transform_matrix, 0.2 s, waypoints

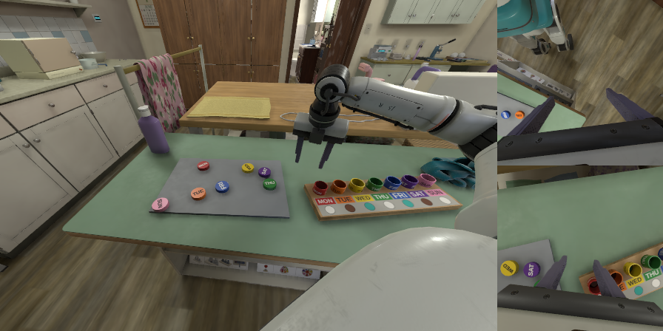R 408 -446 1017, 12 -19 -97, -83 -56 1, 65. L 380 269 1184, 0 0 -100, 0 100 0, 128. Head -32 40. Camera 143 -44 1363, 65 -40 -64, -52 -85 0
right matrix: 0.544 -0.830 0.120 0.408 -0.808 -0.558 -0.190 -0.446 0.225 0.006 -0.974 1.017; gripper: 0.065
left matrix: -1.000 0.000 0.000 0.380 0.000 1.000 0.000 0.269 0.000 0.000 -1.000 1.184; gripper: 0.128
head: -0.550 0.698

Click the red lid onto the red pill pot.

right matrix: 0.611 -0.779 0.141 0.442 -0.760 -0.627 -0.171 -0.405 0.222 -0.002 -0.975 1.017
left matrix: -1.000 -0.002 -0.001 0.380 -0.002 1.000 -0.001 0.269 0.001 -0.001 -1.000 1.183
head: -0.547 0.701
